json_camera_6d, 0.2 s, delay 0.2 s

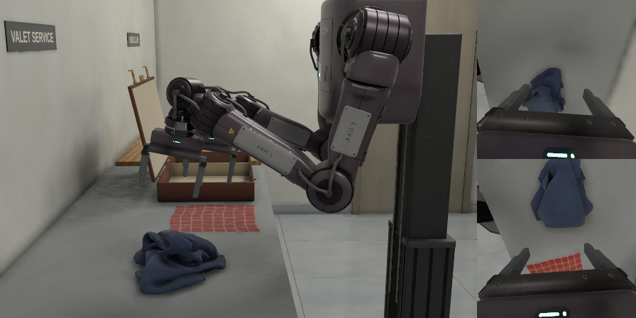R -84 45 1460, -14 97 21, -99 -16 5, 110. L -153 61 1185, -20 96 20, -98 -20 -5, 110. Base. Camera 571, 0 -98 -21
{"right": {"position": [-0.084, 0.045, 1.460], "rotation": [-0.080, 0.196, -0.977, -0.986, -0.156, 0.050], "gripper": 0.110}, "left": {"position": [-0.153, 0.061, 1.185], "rotation": [0.008, 0.207, -0.978, -0.979, -0.196, -0.049], "gripper": 0.110}, "base": [0.000, 0.000, 0.000]}

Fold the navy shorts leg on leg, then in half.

{"right": {"position": [-0.125, 0.058, 1.447], "rotation": [-0.268, 0.152, -0.952, -0.951, -0.202, 0.235], "gripper": 0.110}, "left": {"position": [-0.153, 0.061, 1.185], "rotation": [0.008, 0.207, -0.978, -0.979, -0.196, -0.049], "gripper": 0.110}, "base": [0.000, 0.000, 0.000]}
